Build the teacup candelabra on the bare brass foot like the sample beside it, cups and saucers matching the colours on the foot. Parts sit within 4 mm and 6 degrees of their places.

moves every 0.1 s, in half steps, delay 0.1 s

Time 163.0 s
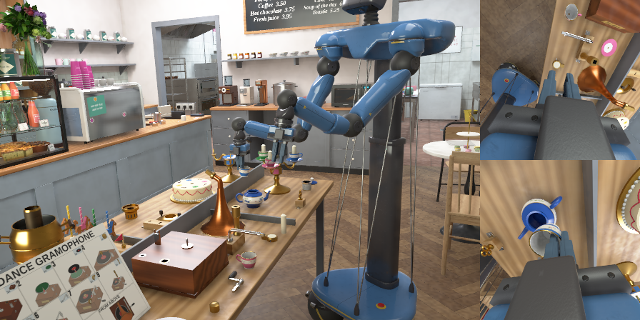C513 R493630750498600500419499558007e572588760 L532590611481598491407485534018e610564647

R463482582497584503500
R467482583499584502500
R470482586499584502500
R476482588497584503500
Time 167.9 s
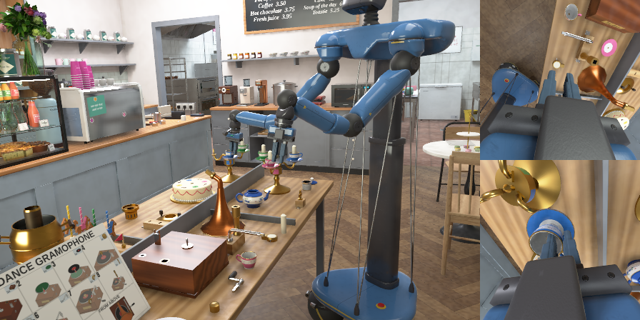C513 R485630841490599508587513453016e560574796 L532590611481598491407485534018e610564647

R501486498
R501470498
R500454497
R500448494500498500532
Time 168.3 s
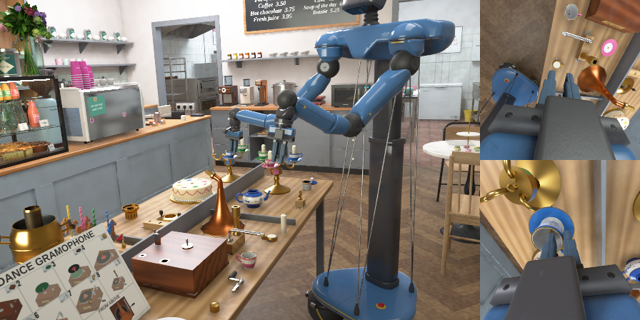C513 R485624840490599508587513453016e560574796 L532590611481598491407485534018e610564647

R499456483503492500500
R498468466503486500500
R496484444504478501500
R495494424507470501500
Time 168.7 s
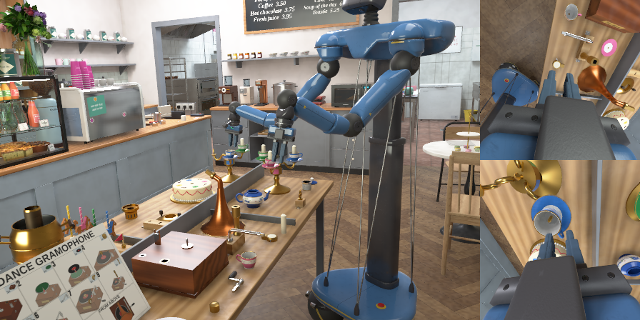C513 R484617833488599509592515462037e561577792 L532590611481598491407485534018e610564647

R496500401510458501500
R498502384510448501500
R504504376508444499500
R508504375508442499500
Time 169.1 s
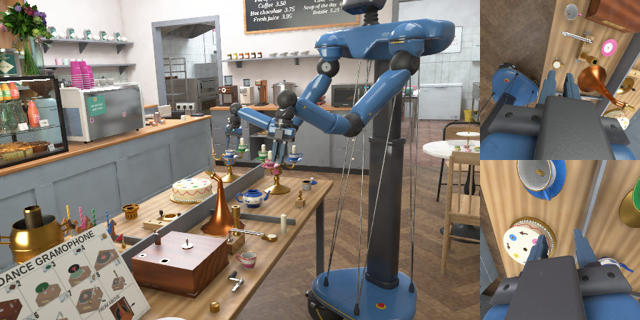C513 R484617809484598512599517499048e567584779 L532590611481598491407485534018e610564647

R511506374508438499500
R516506376507436498500
R520508374507434498500
R523508377507434498500
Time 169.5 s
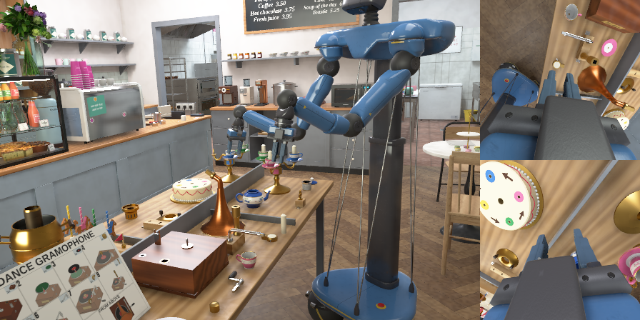C513 R488619781479597509587514546048e575589769 L532590611481598491407485534018e609564647

R527510378507432498500
R530510377506430500500
R533512377507430501500
R536514377507430501500
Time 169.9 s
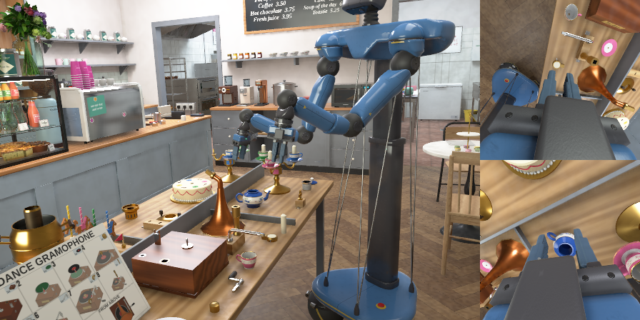C513 R495621754476597503552510585048e583593761 L532590611481598491407485534018e609564647

R540516378506430500500
R543516381506430500500
R544516382506432502500
R544518382505432504500
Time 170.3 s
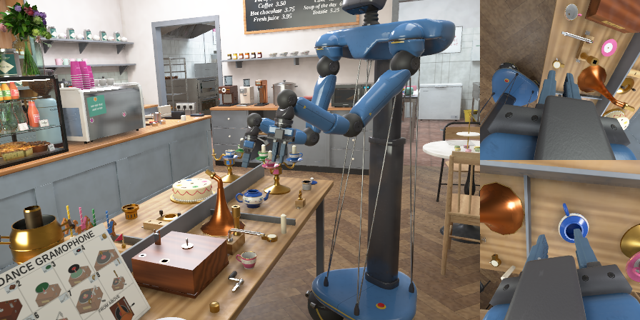C513 R504625728475597496501505600048e589594756 L532590611481598491407485534018e610564647

R547520382503434503500
R549522383503436503500
R550524385503440503500
R550524385502444504500
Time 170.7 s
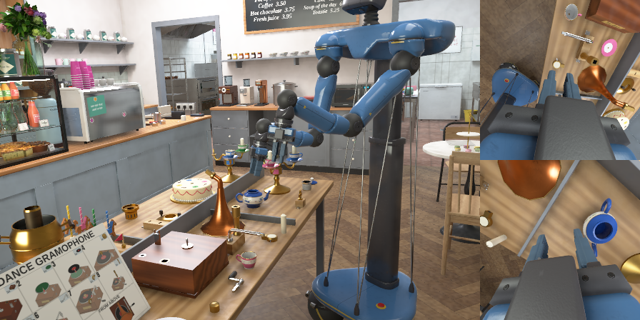C513 R515630702477597487454501589048e593595752 L532590611481598491407485534018e610564647

R552526383499448504500
R552526386497452503500
R552524386497456503500
R550524385496462505500
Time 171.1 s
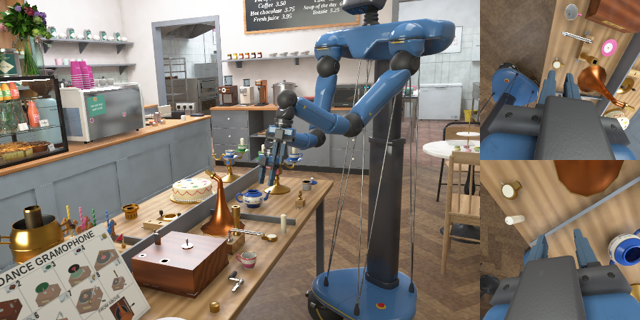C513 R527635677481596479425499566048e593594745 L532590611481598491407485534018e610564647

R546524389495470503500
R543522399493476502500
R535518417493484502500
R525520434494490500500
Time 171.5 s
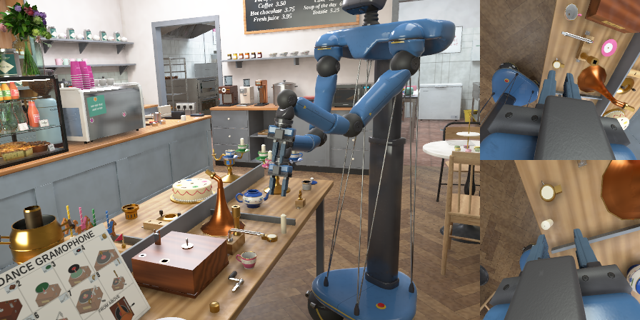C513 R537640655483595472413499550048e593591737 L532590611481598491407485534018e610564647

R516532458496494499500
R510544474497496500500
R505550488
R501542496
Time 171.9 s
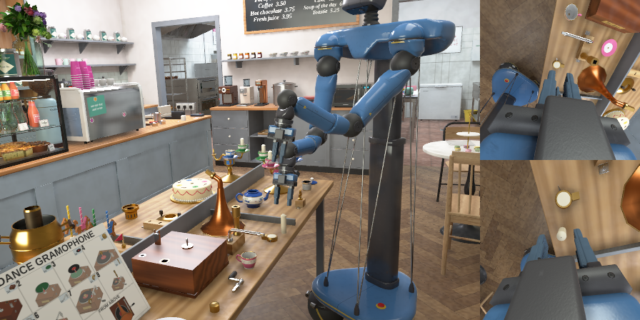C513 R539650648484594470412500547048e592589733 L532590611481598491407485534018e610564647

R500524500
hold
hold
hold
R499512502
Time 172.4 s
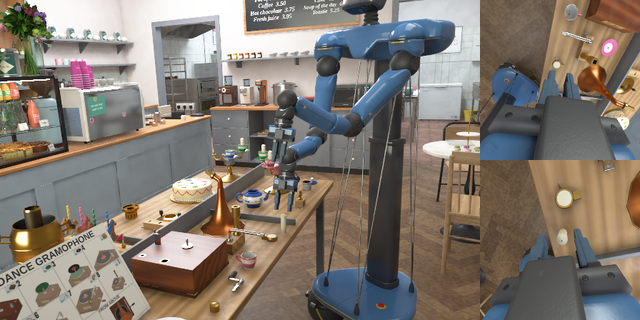C513 R539653648484594470412500547048e592589733 L532590611481598491407485534018e610564647

R499528502
R499536502
R500540503
R500540503
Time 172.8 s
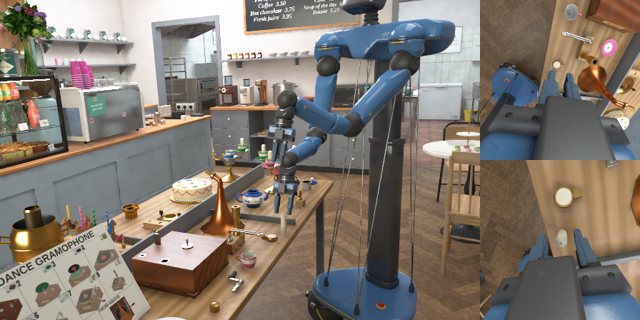C513 R539659649484594470412500547048e591589732 L532590611481598491407485534018e610564647

R502536501
R500522500
hold
hold
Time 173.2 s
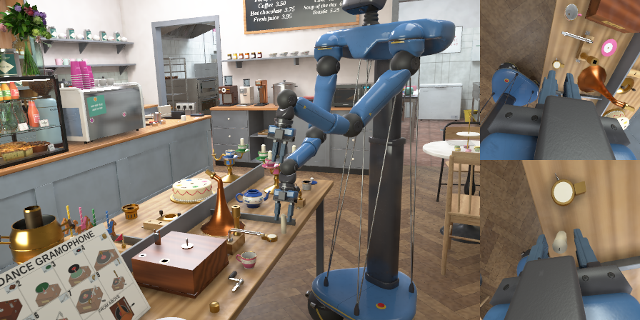C513 R539665649484594470412500547048e590588731 L532590611481598491407485534018e610564647

R502498501500500500471
hold
hold
hold
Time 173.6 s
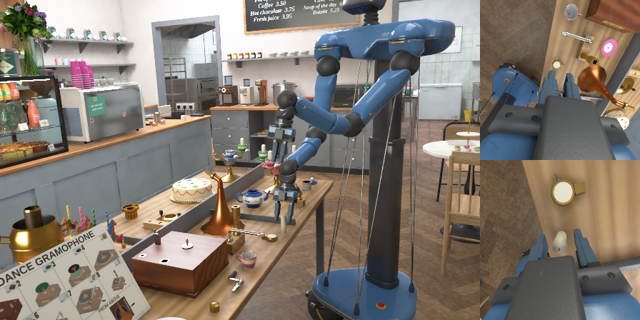C513 R539665649484594470412500547036e591588731 L532590611481598491407485534018e610564647

hold
hold
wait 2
R500482500
R500464500
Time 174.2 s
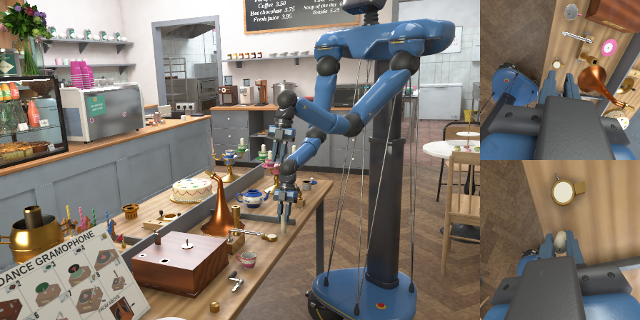C513 R539665649484594470412500547022e591589731 L532590611481598491407485534018e610564647

R500458500
R500458500
R500448503
R499438504
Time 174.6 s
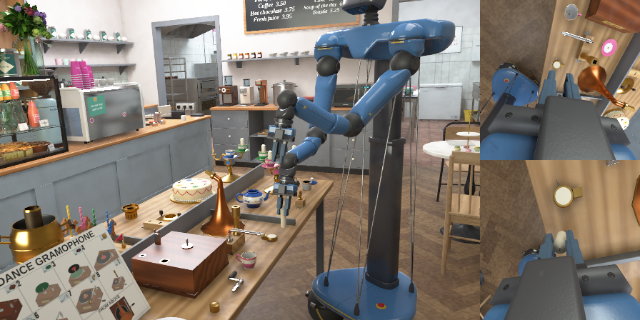C513 R539655649484594470412500547022e592590733 L532590611481598491407485534018e610564647

R493440518503502500500
R485448535504504501500
R476458567509508502500
R467464593511514502500
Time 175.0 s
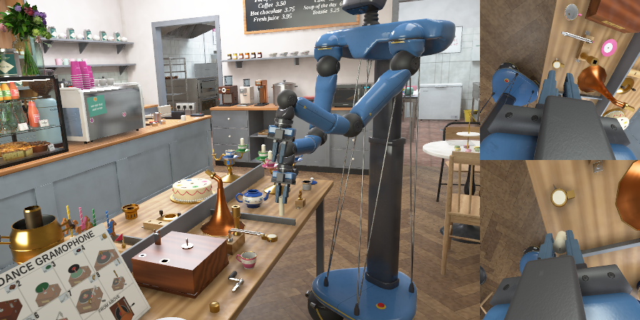C513 R537643654483595473413498549022e593591737 L532590611481598491407485534018e610564647

R459466610510522498500
R457466622508530497500
R455468625505536497500
R452470622503538497500
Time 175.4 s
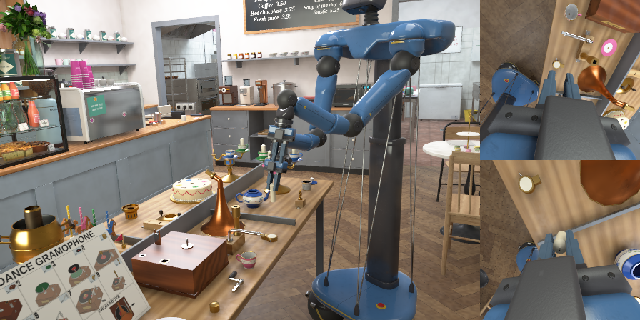C513 R528635679480596482423496564022e594594747 L532590611481598491407485534018e610564647

R447474621503542497500
R443476620503544497500
R439478619500544497500
R437478618498544499500
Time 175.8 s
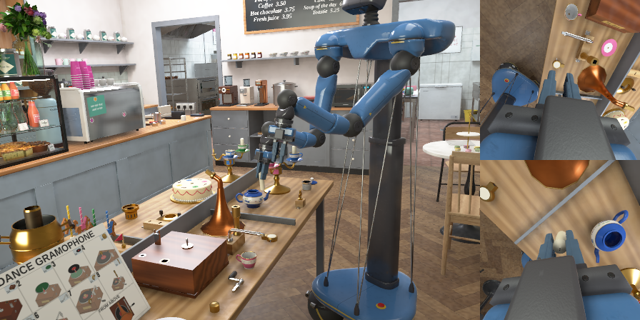C513 R516630705478597489446497584022e593595753 L532590611481598491407485534018e610564647

R436478616497542500500
R434480618499540502500
R434480618499540502500
R436480619500538503500
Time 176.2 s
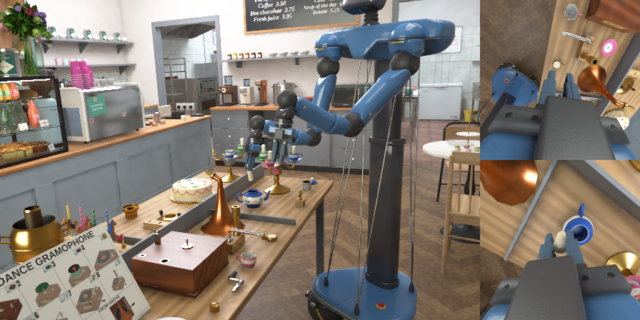C513 R502625730476597494475499597022e587594758 L532590611481598491407485534018e610564647

R440480620499536504500
R446480623499534504500
R450480624500532503500
R455478625502530504500
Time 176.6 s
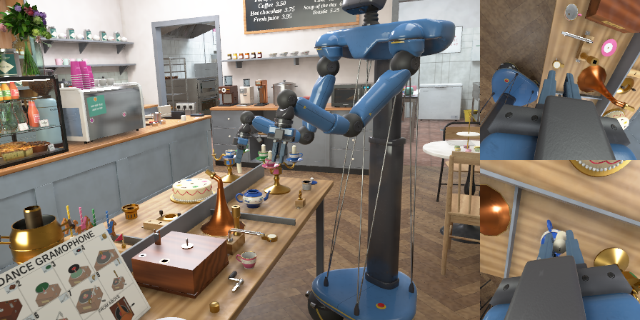C513 R489621757473596500501501600022e579591763 L532590611481598491407485534018e610564647

R459476629502528504500
R465476629502528504500
R472476629502526504500
R479474630502526504500
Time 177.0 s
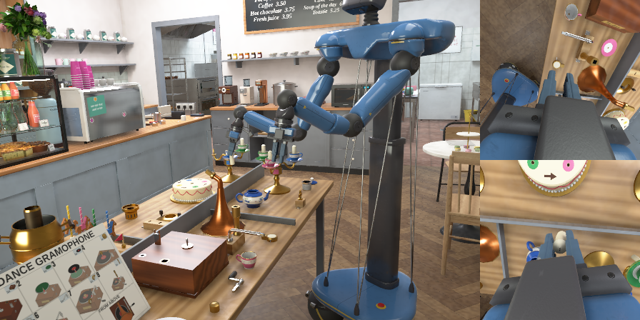C513 R480616785471596506522500598022e571587772 L532590611481598491407485534018e610564647

R486472629502524504500
R490472630503524503500
R498470631505522504500
R503470630505522504500
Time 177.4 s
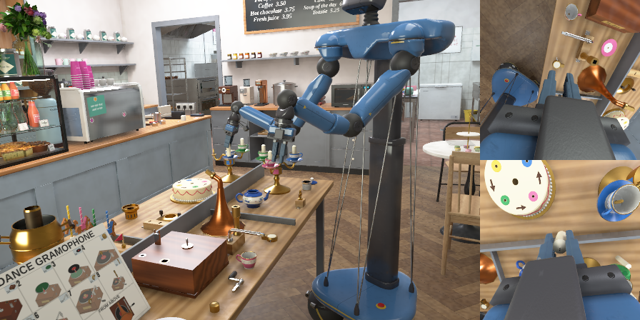C513 R477610813471595513540500592022e565582783 L532590611481598491407485534018e610564647

R510470623503520503500
R511472613504518501500
R507478586504514501500
R505486555502510501500
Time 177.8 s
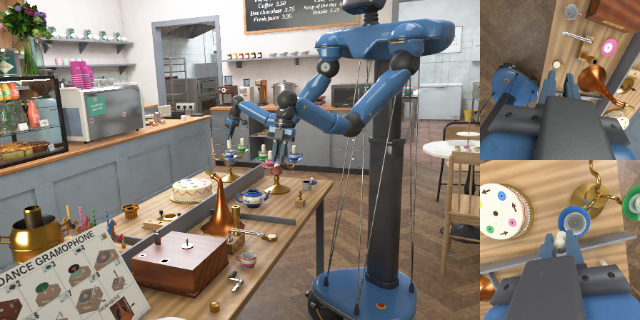C513 R479604839471594519552499585022e561576793 L532590611481598491407485534018e610564647

R505492525
hold
hold
hold
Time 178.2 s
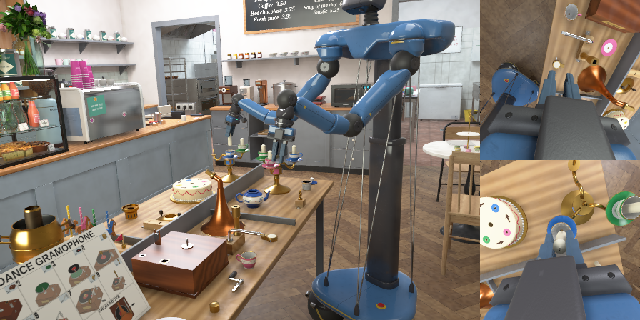C513 R479603844471594520555499584022e561576795 L532590611481598491407485534018e610564647

R498516499502500501500
R500532497
R500534497502500501500
R500530497
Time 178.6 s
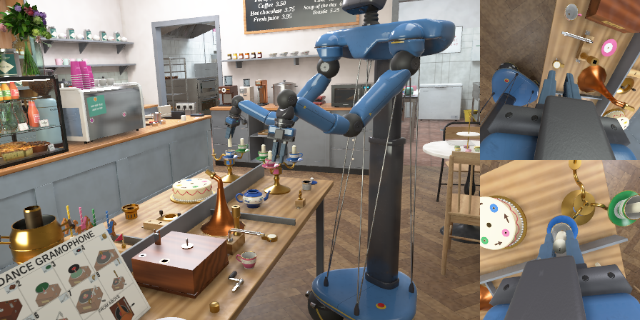C513 R479607844471593521555498584022e562577794 L532590611481598491407485534018e610564647

R501528498
R500524500
R502518501
R502514501
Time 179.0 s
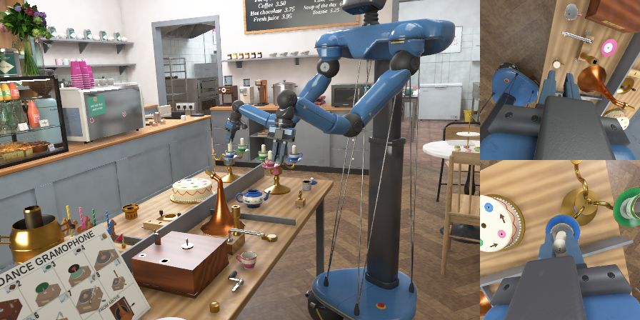C513 R479613844471593521555498584022e564578793 L532590611481598491407485534018e610564647

R502512501
R500510500
R500506500
hold
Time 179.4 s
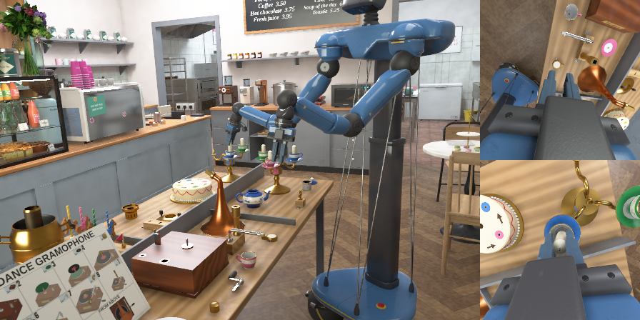C513 R479616844471593521555498584022e564579793 L532590611481598491407485534018e610564647

hold
R501510498
R501522498
R500528500
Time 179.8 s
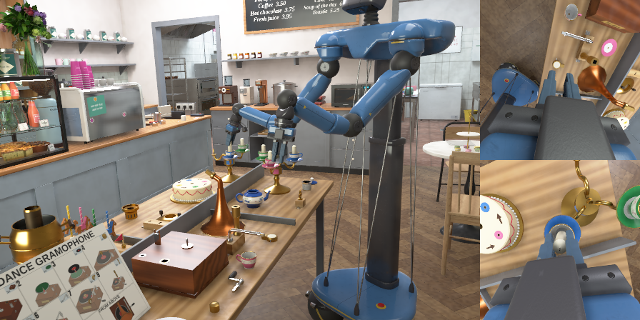C513 R479618844471593522555498584022e564579792 L532590611481598491407485534018e610564647

R500524500500500500516
R500512500
hold
hold
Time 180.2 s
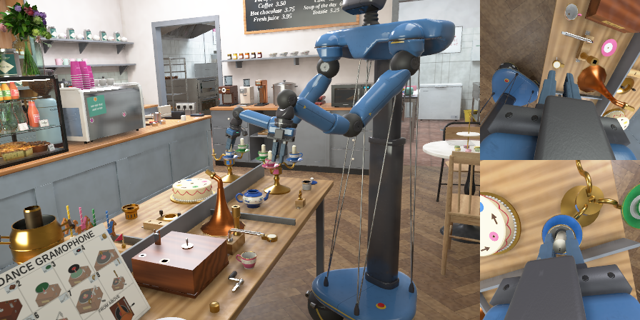C513 R479622844471593522555498584032e565579792 L532590611481598491407485534018e610564647

hold
hold
hold
hold
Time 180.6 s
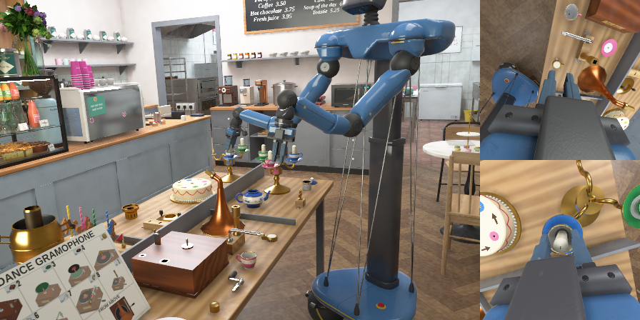C513 R479622844471593522555498584038e565579792 L532590611481598491407485534018e610564647

hold
R501486498
R501472498
R500458500
R503452497500500500540
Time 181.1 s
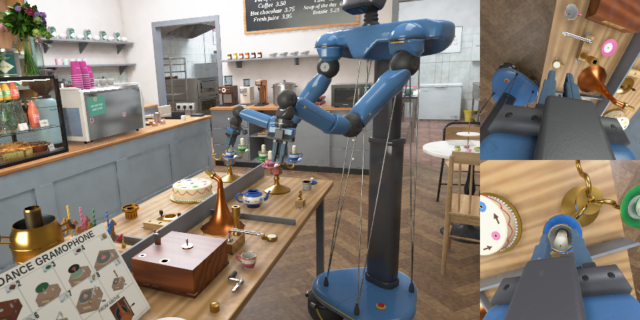C513 R479618844471593522555498584038e564579793 L532590611481598491407485534018e610564647

R512454489498498499540
R524464481497494497540
R536476471495490496540
R544488462492488493540
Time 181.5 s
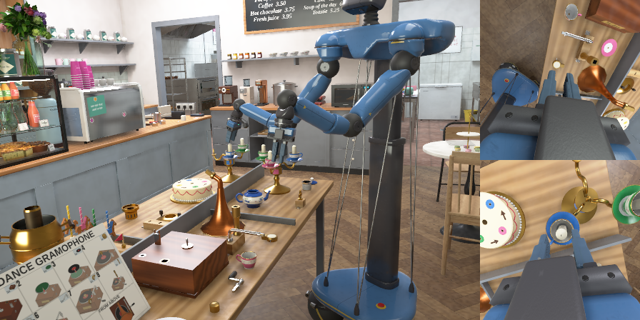C513 R482609841471594520552498585055e566580792 L531590611481598491407485534018e610564647

R551500454492490491532
R548510449491490489500
R536530444488494484500
R524546442487500478500
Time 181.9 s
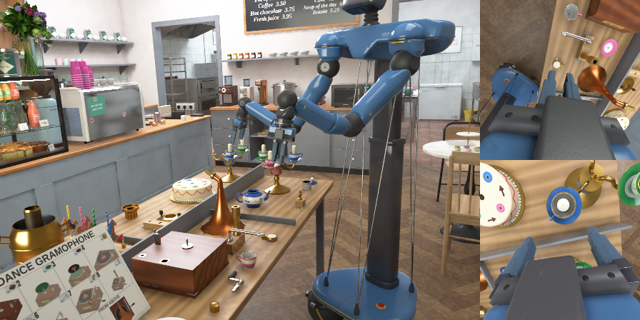C513 R493610830476596511545501589094e571585788 L532590611481598491407485534018e610564647

R514544451490504481500
R508532467493504486500
R504516483
R501504496
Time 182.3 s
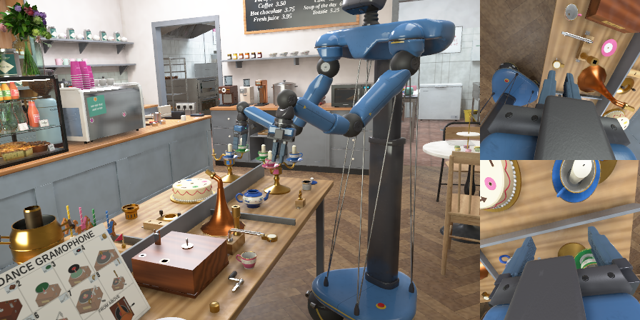C513 R495618821489599506547500588094e571585785 L531590611481598491407485534018e610564647

hold
hold
R500500500
B502501500
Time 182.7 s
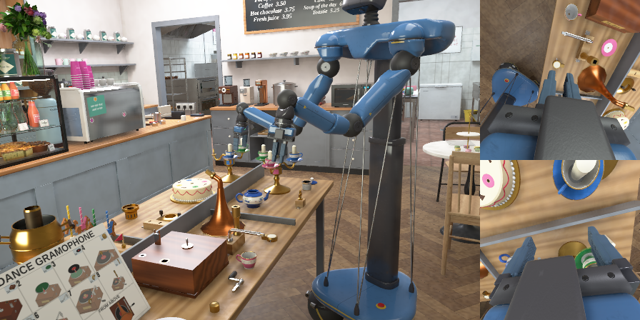C513 R496618821489599506547500588094e571585785 L532590611481598491407485534018e610564647

B505502500
B507504500
B510506500
B513507500
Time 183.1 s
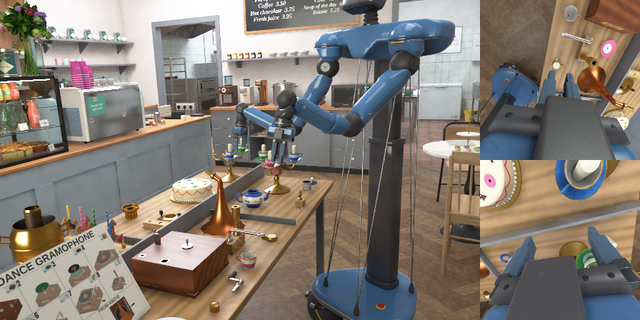C513 R494618819489599505547500588094e569585782 L530590609481598491407485534018e608564644

B515508501
B517510501
B520511500
B523512500
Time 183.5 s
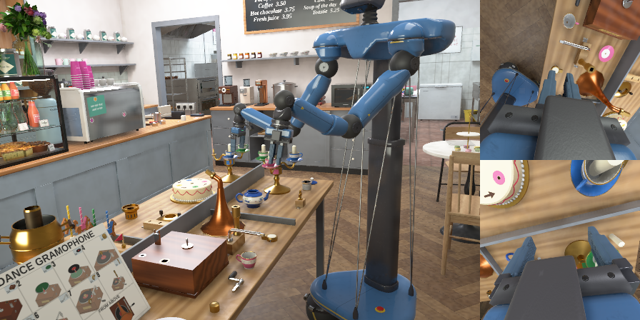C513 R491618811489599506547500588094e565585774 L527590601481598491407485534018e604564636

B525513500
B526515501
B528516501
B530517501
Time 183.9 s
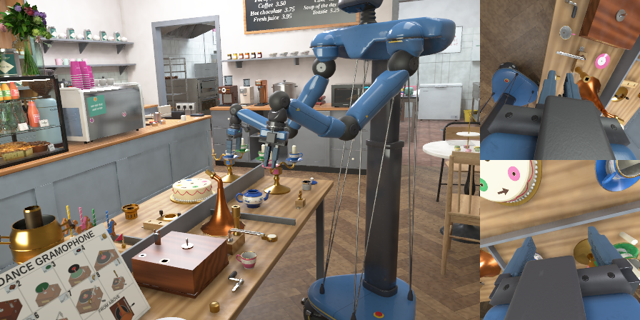C513 R485618800489599505547500588094e559585762 L521590590481598491407485534018e599564624

B532517500
B533518500
B534518500
B535519501
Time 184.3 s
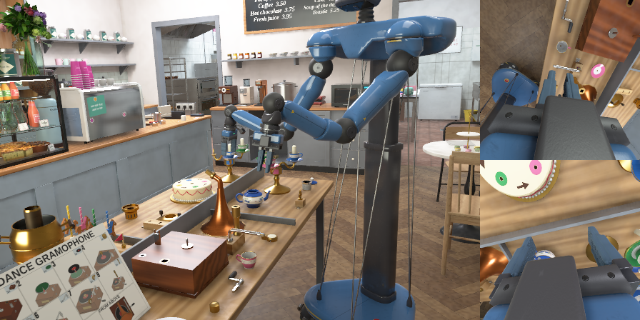C513 R478618785489599506547500588094e552585748 L514590575481598491407485534018e591564609

B535519501
B536520501
B536520500
B536520500
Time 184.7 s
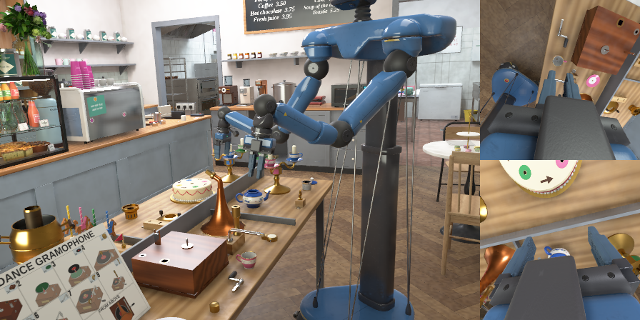C513 R469618769489599506547500588094e544585731 L507590559481598491407485534018e583564593

B535519501
B535519501
B535519501
B534519500
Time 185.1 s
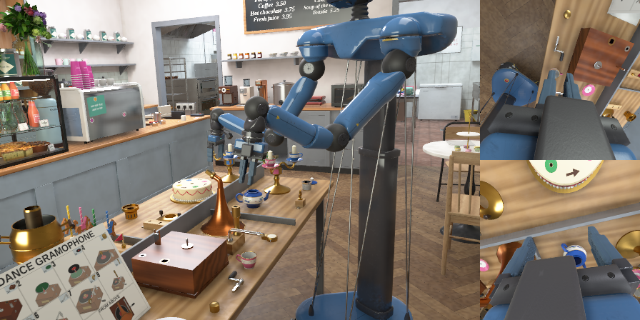C513 R461618752489599506547500588094e536585715 L499590543481598491407485534018e576564577

B532518500
B530517500
B529516501
B528515501
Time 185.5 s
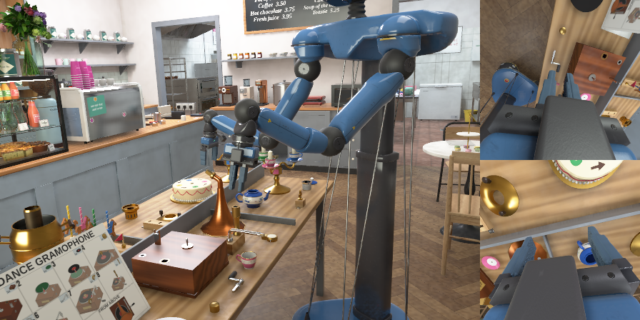C513 R454618738489599506547500588094e529585701 L492591528481598491407485534018e569564563

B526514501
B524513500
B521512500
B519510500
